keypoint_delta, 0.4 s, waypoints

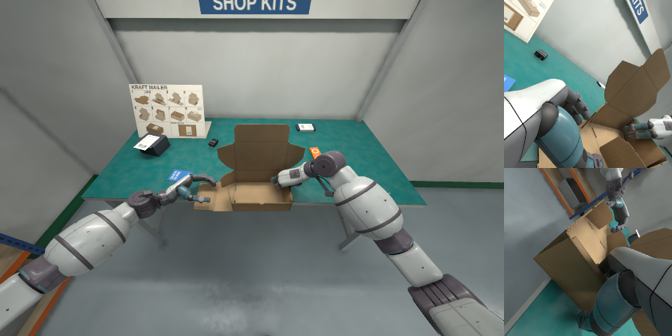R 153 628 464, 2 91 42, -100 3 -3, 31, tips 21 32 153, 30 83 154, 6 84 155. L -185 603 416, 96 25 -12, -13 1 -99, 67, tips 21 -14 153, 30 -101 154, 6 -102 155. Base. Head 0 48. Camera 1455, 0 74 67, 100 0 0

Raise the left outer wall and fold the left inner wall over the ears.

R498504500506501500497501499t500500500i501509502m500500500 L513508538500500499500501499t500500500i500500500m500500499 E500499
